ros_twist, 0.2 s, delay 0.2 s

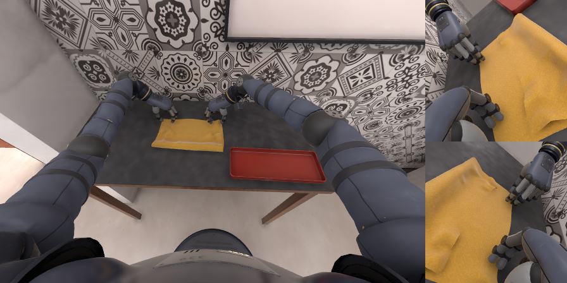R 642 15 15, 0 1 -100, 8 100 1, 34, tips 15 21 124, 24 70 125, 7 69 125, -10 41 65, -21 39 60. L 639 248 15, 0 0 -100, -8 100 0, 35, tips 15 -20 124, 24 -71 125, 6 -69 125, -10 -40 66, -22 -39 60. Base. Head 3 53. Camera 122 4 545, 60 3 -80, 5 -100 0

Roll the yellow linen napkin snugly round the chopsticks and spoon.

right_twist: {linear: {x: 0.000, y: 0.016, z: 0.005}, angular: {x: 0.00, y: 0.00, z: 0.00}}
right_gripper: {position: 0.022}
right_thumb: {thumb_x: 0.000, thumb_y: 0.006, thumb_z: 0.000}
right_index: {index_x: 0.000, index_y: -0.011, index_z: 0.000}
right_middle: {middle_x: 0.000, middle_y: -0.013, middle_z: 0.000}
right_ring: {ring_x: 0.000, ring_y: 0.000, ring_z: 0.000}
right_little: {little_x: 0.000, little_y: 0.000, little_z: 0.000}
left_twist: {linear: {x: -0.003, y: -0.011, z: 0.005}, angular: {x: 0.00, y: 0.00, z: 0.00}}
left_gripper: {position: 0.024}
left_thumb: {thumb_x: 0.000, thumb_y: -0.006, thumb_z: 0.001}
left_index: {index_x: 0.000, index_y: 0.013, index_z: 0.001}
left_middle: {middle_x: 0.000, middle_y: 0.005, middle_z: 0.000}
left_ring: {ring_x: 0.000, ring_y: 0.000, ring_z: 0.000}
left_little: {little_x: 0.000, little_y: 0.000, little_z: 0.000}
cmd_vel: {linear: {x: 0.000, y: 0.000}, angular: {z: 0.00}}
head: {pan: 0.00, tilt: 0.00}
